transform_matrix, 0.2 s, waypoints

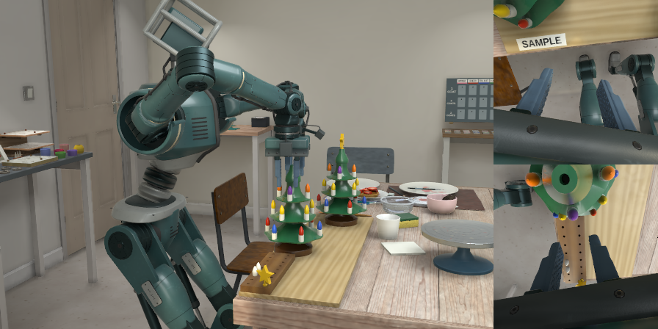R 416 -148 225, 0 1 -100, 99 17 0, 33. L 356 173 185, 0 0 -100, -33 -94 0, 55. Base. Camera 787 -1558 535, -32 93 -18, 95 32 -2
right matrix: -0.168 0.986 0.002 0.416 0.986 0.168 0.007 -0.148 0.006 0.003 -1.000 0.225; gripper: 0.033
left matrix: 0.944 -0.331 -0.005 0.356 -0.331 -0.944 -0.002 0.173 -0.004 0.003 -1.000 0.185; gripper: 0.055
base: 0.000 0.000 0.000

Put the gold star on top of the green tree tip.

right matrix: -0.320 0.947 -0.003 0.416 0.947 0.320 -0.001 -0.180 0.000 -0.003 -1.000 0.209; gripper: 0.026
left matrix: 0.944 -0.331 -0.005 0.356 -0.331 -0.944 -0.001 0.173 -0.004 0.003 -1.000 0.184
